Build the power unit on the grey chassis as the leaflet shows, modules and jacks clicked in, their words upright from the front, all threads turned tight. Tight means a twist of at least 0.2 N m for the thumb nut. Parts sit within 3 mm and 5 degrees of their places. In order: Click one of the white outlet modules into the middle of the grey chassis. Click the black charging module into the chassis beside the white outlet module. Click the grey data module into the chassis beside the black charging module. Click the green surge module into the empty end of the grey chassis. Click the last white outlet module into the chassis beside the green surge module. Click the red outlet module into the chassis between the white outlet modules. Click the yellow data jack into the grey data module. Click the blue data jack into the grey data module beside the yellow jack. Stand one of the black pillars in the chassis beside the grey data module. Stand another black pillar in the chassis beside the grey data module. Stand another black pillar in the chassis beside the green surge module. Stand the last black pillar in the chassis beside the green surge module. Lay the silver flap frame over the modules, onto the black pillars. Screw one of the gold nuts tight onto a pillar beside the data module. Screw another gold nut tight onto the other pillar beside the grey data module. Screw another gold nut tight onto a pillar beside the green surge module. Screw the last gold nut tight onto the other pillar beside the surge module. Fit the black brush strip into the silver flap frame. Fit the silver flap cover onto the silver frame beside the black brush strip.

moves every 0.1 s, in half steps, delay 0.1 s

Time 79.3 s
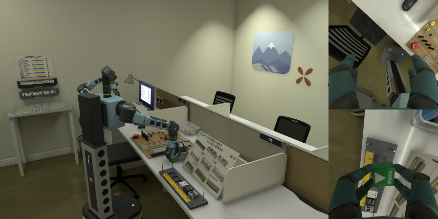C516 R511694626499600501580500560038t519473630i519528631m481527631r481473631e441610613 L374631820500600501591500459112t519566631i519434631m481434631r481566631e307612816

R490592487497534499500
R496570495t500526491i500457477
R498544501
hold
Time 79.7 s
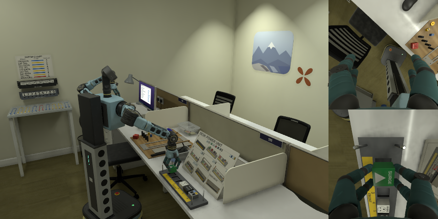C516 R509708623499600500590501543038t519473630i519528631m481527631r481473631e445614613 L374631820500600501591500459112t519566631i519434631m481434631r481566631e307612816

hold
R498502501
hold
hold
hold
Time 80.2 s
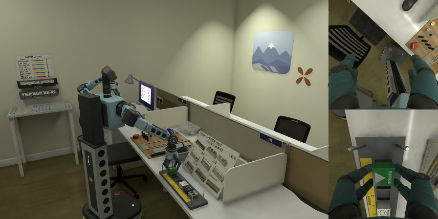C516 R509710624499600500590501543038t519473630i519528631m481527631r481473631e446615613 L374631820500600501591501459112t519566631i519434631m481434631r481566631e307612816

hold
R499498503
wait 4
R498504501
R498510501
R498514501
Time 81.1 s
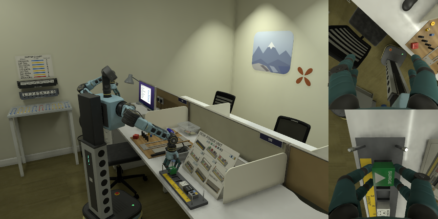C516 R509710624499600500590501543038t519473630i519528631m481527631r481473631e446615613 L374631820500600501591500459112t519566631i519434631m481434631r481566631e307612816

R498514501
R498512501
R498512501
R498512501
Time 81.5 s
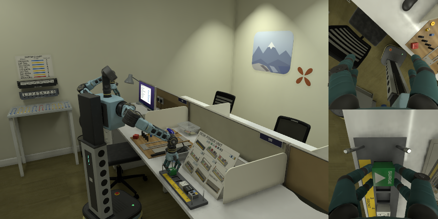C516 R509713624499600500590501543038t519473630i519528631m481527631r481473631e447615613 L374631820500600501591500459112t519566631i519434631m481434631r481566631e307612816

R498512501
R498514501
R498514501
R498516501
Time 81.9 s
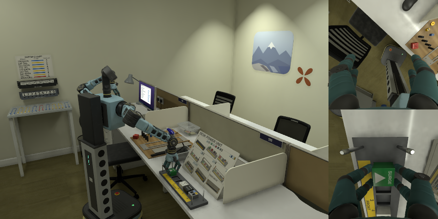C516 R509714624500600500590500543038t519473630i519527631m481527631r481473631e448616613 L374631820500600501591500459112t519566631i519434631m481434631r481566631e307612816

R498520501
R498522501
R498524501
hold
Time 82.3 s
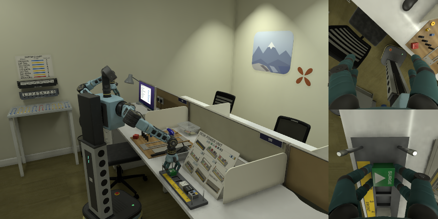C516 R509716624500600500590500543038t519473630i519527631m481527631r481473631e448616614 L374631820500600501591500459112t519566631i519434631m481434631r481566631e307612816

Rt500527489i500458479m500458479
R500506500
R500496500501498502500
R500494500
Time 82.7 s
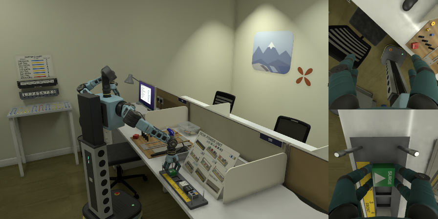C516 R509716624500600500590500543038t519473630i519527631m481527631r481473631e449616614 L373631820500600501591500459112t519566631i519434631m481434631r481566631e307612816

hold
hold
hold
Rt500521493i500467486m500467486r500533486
Rt500507498i500488497m500488497r500512497
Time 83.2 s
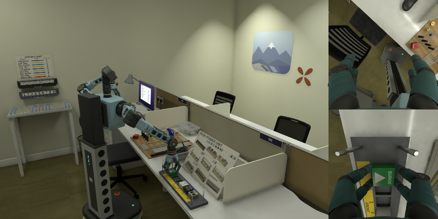C516 R509716624500600500590500544039t519473630i519528631m481527631r481472631e448616614 L374631820500600501591501459112t519566631i519434631m481434631r481566631e307612816

Rt500499500i500501500m500501500r500499500
R498496501t500497500i500503500m500503500r500497500
Rt500496500i500505500m500505500r500496500
Rt500494500i500506500m500507500r500494500
Rt500495501m500505500
Rt500497501i500503500r500497500
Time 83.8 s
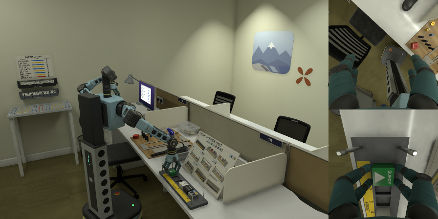C516 R509715624500600500590500544048t519468630i519532631m481532631r481468631e448616614 L374631820500600501591500459112t519566631i519434631m481434631r481566631e307612816

hold
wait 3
R498478501t500499500i500501500m500501500r500499500
R499452503e477490496
R497418510499492498500e464482495
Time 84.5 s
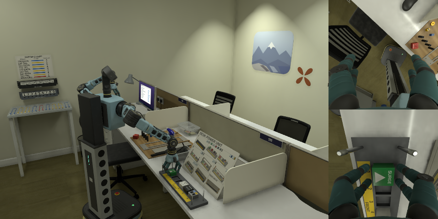C516 R509715624499600500590501544054t519465631i519535631m481535631r481465631e448616614 L374631820500600501591500459112t519566631i519434631m481434631r481566631e307612816

R496390519499482498500
R496364534499472498500
R496344545497464499500
R495334558497460499500
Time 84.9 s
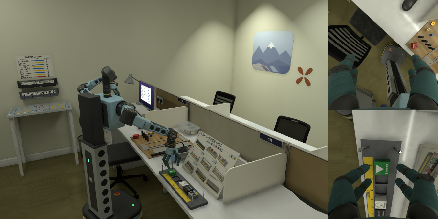C516 R509700626501600499587500550056t519464631i519536631m481536631r481465631e441612613 L374631820500600501591501459112t519566631i519434631m481434631r481566631e307611816

R495330564497458499500e472470505
R493330569497456499500e482478505
R492332574498456501500
R492340585498456501500
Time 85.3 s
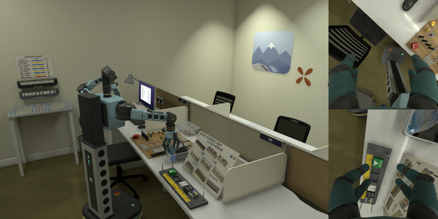C516 R509674636502600498574500567056t519464631i519536631m481536631r481464631e436606614 L374631820500600501591501459112t519566631i519434631m481434631r481566631e307612816

R492352602500456500500
R493378625499456498500
R493404647499456498500
R493438664499456498500
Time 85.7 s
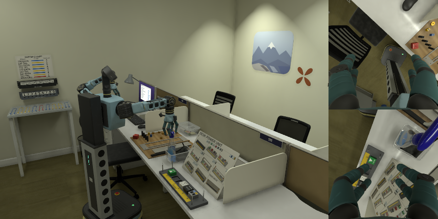C516 R508651650504600497557500582056t519464631i519536631m481536631r481464631e440603615 L374631820500600501591501459112t519566631i519434631m481434631r481566631e307612816

R493464674499456498500
R493484681501456497500
R492496683502456499500
R492506685504458499500
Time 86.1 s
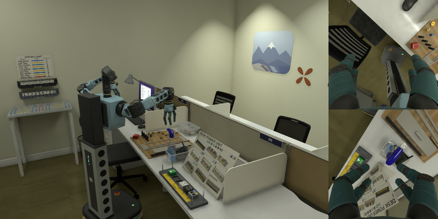C516 R508643676506600496536501593056t519464631i519536631m481536631r481464631e458603619 L374631820500600501591501459112t519566631i519434631m481434631r481566631e307612816

R493516681504458499500
R496526660504464499500e649632640 Le502500499
R496532639504468499500e609602632
R498532621503472497500e570556608
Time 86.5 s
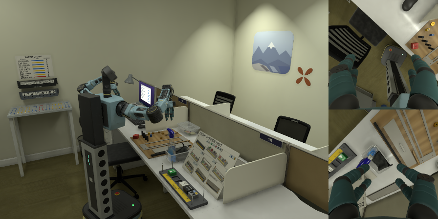C516 R508645703507600498515501599056t519464631i519536631m481536631r481464631e485620636 L374631820500600501591501459112t519566631i519434631m481434631r481566631e307612816

R496542624502468495500e554532606
R499562636502464495500e545526605
R503582647502460495500e538526610
R505596650502458495500e530528617
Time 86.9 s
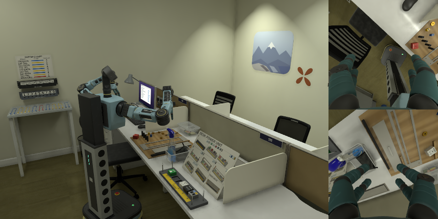C516 R508651722508600500499500600056t519464631i519536631m481536631r481464631e495628653 L374631820500600501591500459112t519566631i519434631m481434631r481566631e307612816

R507602650502456495500
R504604649502456495500
R504606649504456494500
R504606649504456494500
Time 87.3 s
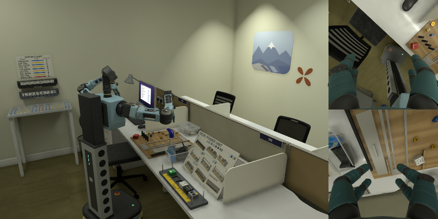C516 R510666746509600501476501597056t519464631i519536631m481536631r481464631e500633672 L374631820500600501591501459112t519566631i519434631m481434631r481566631e307612816

R507608650505456496500
R507608650505456496500
R507606645505458496500
R505602640506460493500
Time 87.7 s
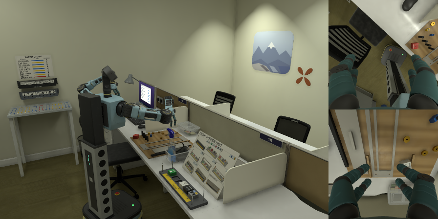C516 R511682769509600504455500589056t519464631i519536631m481536631r481464631e498639691 L374631820500600501591501459112t519566631i519434631m481434631r481566631e307612816

R505594624506464493500
R503586608506468493500
R504572582505476496500
R500562556
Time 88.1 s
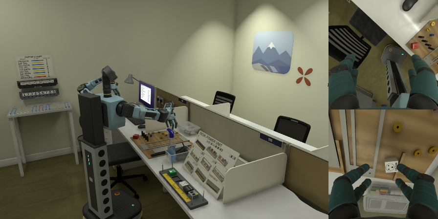C516 R512698790509599507438500579056t519464631i519536631m481536631r481464631e491642711 L374631821500600501591500459112t519566631i519434631m481434631r481566631e306612816

R502542532
R499526515
hold
hold
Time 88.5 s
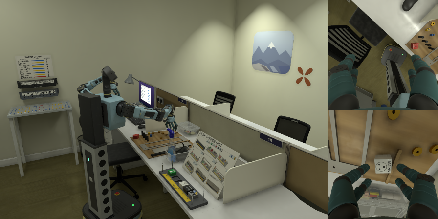C516 R513705797510599509433500575056t519464631i519536631m481536631r481464631e485644719 L374631821500600501591500459112t519566631i519434631m481434631r481566631e306612816

hold
hold
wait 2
R500498496
R500498494
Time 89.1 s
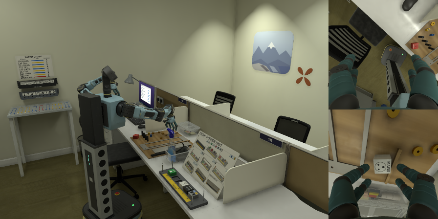C516 R513706798510599509433500575056t519464631i519536631m481536631r481464631e485644719 L374631820500600500591500459112t519566631i519434631m481434631r481566631e306612816

hold
hold
hold
R500512496
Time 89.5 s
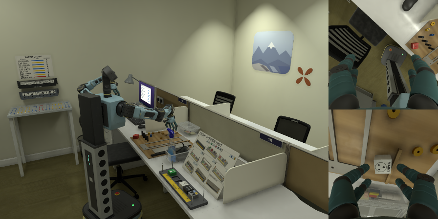C516 R513706797510599509433500574056t519464631i519536631m481536631r481464631e485644719 L374631820500600501591500459112t519566631i519434631m481434631r481566631e306612816

R502526493
R502540493
R500544496
R500540496
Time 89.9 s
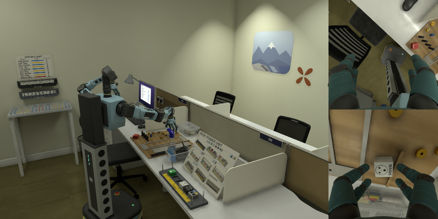C516 R513710797510599509433500575056t519464631i519536631m481536631r481464631e484645719 L374631820500600501591500459112t519566631i519434631m481434631r481566631e306612816

R499532496
R500520496
hold
hold
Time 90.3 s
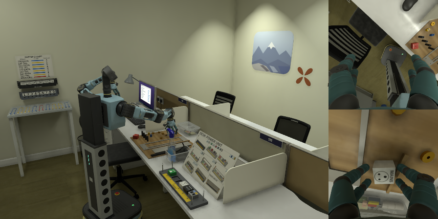C516 R513715797510599509433500575056t519464631i519536631m481536631r481464631e483648720 L374631821500600501591500459112t519566631i519434631m481434631r481566631e306612816

hold
hold
Rt500512500i500488500m500488500r500511500
Rt500507499i500489499m500489499r500511499
Rt500503500i500496500m500496500r500504500
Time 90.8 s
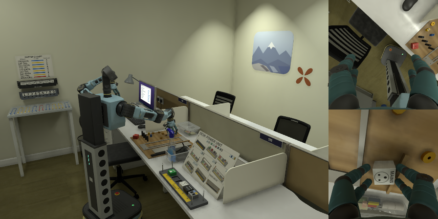C516 R513715797510599509433500575046t519469631i519531631m481531631r481469631e483648720 L374631820500600501591500459112t519566631i519434631m481434631r481566631e306612816

Rt500502500i500497500m500497500r500503500
Rt500515497i500480495m500480495r500521495
Rt500526491i500464485m500463485r500537485
Rt500530488i500457478m500457478r500543478
Rm500457477
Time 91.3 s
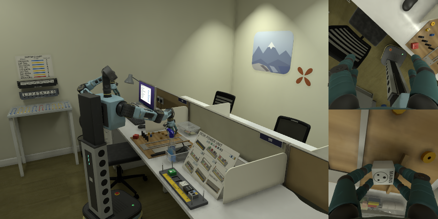C516 R513715797510599509433500575039t519473631i519528631m481528631r481473631e483648720 L374631820500600501591500459112t519566631i519434631m481434631r481566631e306612816

Ri500457477
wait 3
R499476498
R498452494
R500418483500508500500
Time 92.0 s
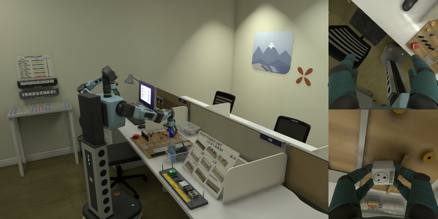C516 R513715797510599509433500575038t519473630i519528631m481528631r481473631e483648720 L374631821500600500591500459112t519566631i519434631m481434631r481566631e306612816

R500396461500516500500
R501380431500526500500
R500376399500534500500e563470398
R501382371498538501500
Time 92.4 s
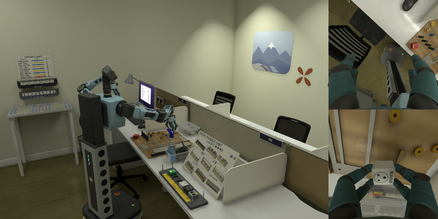C516 R513701793511599509438500579038t519474630i519528631m481528631r481473631e489644713 L374631821500600500591500459112t519566631i519434631m481434631r481566631e306612816

R501390354498540501500
R499398344498540501500
R501400341499540503500
R500402339497540503500
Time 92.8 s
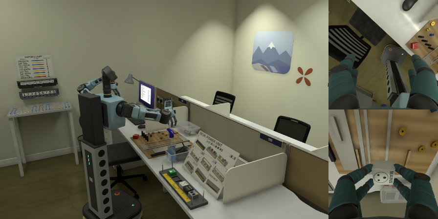C516 R513684773513599508455499589038t519474630i519528631m481528631r481473631e498640693 L374631820500600500591500459112t519566631i519434631m481434631r481566631e306612816

R500402339497542503500
R500402339496542501500
R500402339496542501500
R501402341496540501500
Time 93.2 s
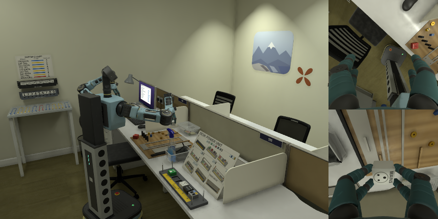C516 R513669748514599505476499597038t519474630i519528631m481528631r481473631e500635672 L374631820500600500591500459112t519566631i519434631m481434631r481566631e307612816

R501402341496540501500
R501402341497540503500
R500404339499542503500
R499408337499542503500
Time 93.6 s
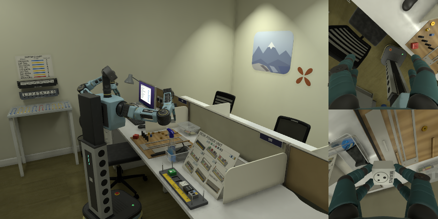C516 R513654724515599502497499600038t519474630i519528631m481528631r481473631e495627653 L374631820500600500591500459112t519566631i519434631m481434631r481566631e307612816

R498414334498542501500
R496426330496542501500
R496442324498542501500
R497464321499540503500e355432391
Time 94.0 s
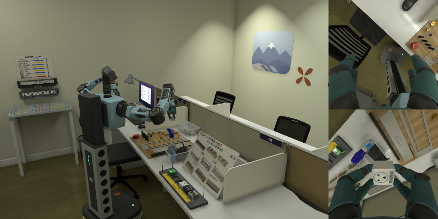C516 R513640699515599498519499598038t519474630i519528631m481527631r481473631e484619635 L374631820500600500591500459112t519566631i519434631m481434631r481566631e307612816

R496488319498540501500e329418403
R498518323498540501500e325420426
R497548332497542499500e343446449
R500580345497542499500e372482464
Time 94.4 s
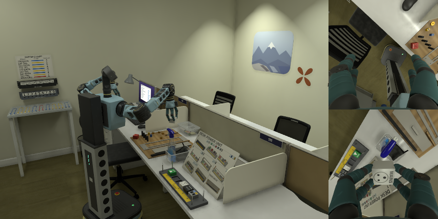C516 R513638672513599495539499592038t519474630i519528631m481527631r481473631e460608619 L374631820500600501591500459112t519566631i519434631m481434631r481566631e307612816

R503606357497542499500e402510474
R507626369498540501500e426516481
R508636377498540501500e446514489
R506640382500540500500e463516493
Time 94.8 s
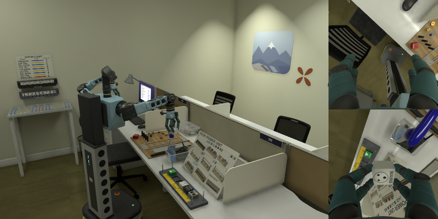C516 R513652649511599492558500581038t519474630i519528631m481528631r481473631e442607614 L374631820500600500591500459112t519566631i519434631m481434631r481566631e307612816

R505642386499540498500
R506644388499540498500
R507644390497540499500e510510498
R506644395497540499500
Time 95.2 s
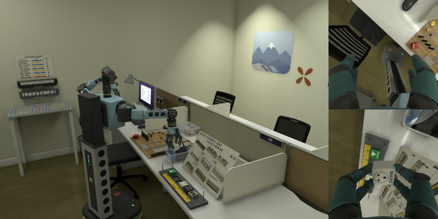C516 R514674631509599491574499567038t519474630i519528631m481528631r481473631e437609613 L374631820500600501591500459112t519566631i519434631m481434631r481566631e307612816

R505640403497538499500
R505630423497534499500
R504616445497528499500
R502596467
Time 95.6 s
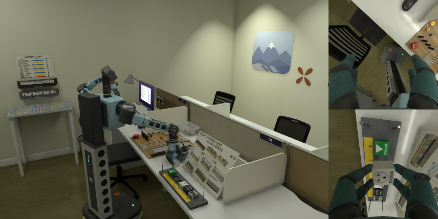C516 R515696615507599489587500550038t519474630i519528631m481528631r481473631e441612613 L374631820500600501591500459112t519566631i519434631m481434631r481566631e307612816

R501574485
R500546496
R500524500
hold
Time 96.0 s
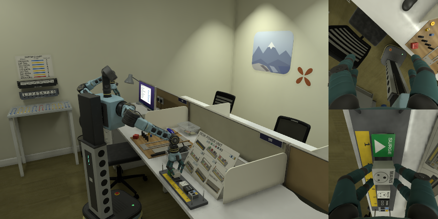C516 R515709611506599488590500543038t519474630i519528631m481528631r481473631e446616613 L374631820500600501591500459112t519566631i519434631m481434631r481566631e307612816

hold
hold
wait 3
R499498503
R498498505
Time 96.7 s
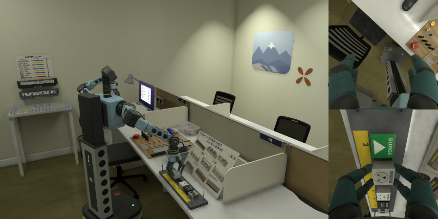C516 R515710611506599487590500543038t519474630i519528631m481528631r481473631e447616613 L374631820500600501591501459112t519566631i519434631m481434631r481566631e307612816

hold
hold
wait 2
R499504498
R499508498502500499500t500527490
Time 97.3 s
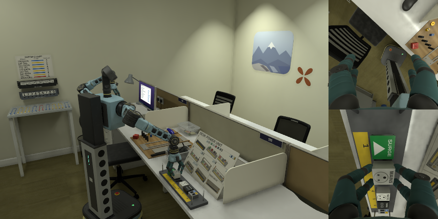C516 R515710612506599487590500544038t519474630i519528631m481528631r481473631e447616613 L374631820500600501591500459112t519566631i519434631m481434631r481566631e307612816

R499512498
R497512499
R497512499e502512499
R497512499
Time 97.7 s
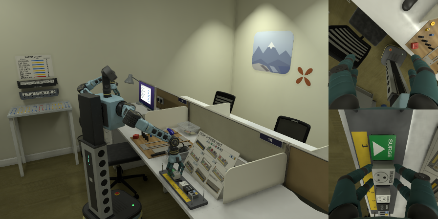C516 R515712611506599488590500543038t519473630i519528631m481527631r481473631e447616613 L374631820500600501591500459112t519566631i519434631m481434631r481566631e307612816

R497512499
R497512499
R499512498
R499514498
